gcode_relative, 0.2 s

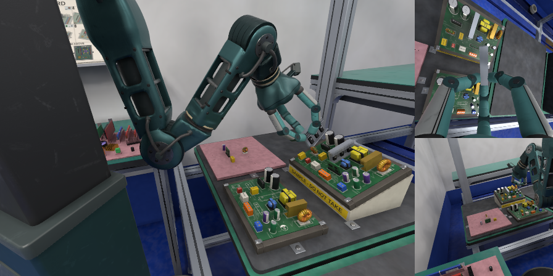R 260 -325 153, 12 -58 -80, -90 -41 16, 12, tips 0 -14 152, 13 8 152, -12 7 152. Base. Camera -208 -304 334, 83 40 -40, 41 -91 -6

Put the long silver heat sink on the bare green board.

G91 G1 X-19.5 Y31.3 Z-26.6 A12.6 B-1.6 C-8.4 S0.6
M100 (thumb) 0.0 1.0 -0.2
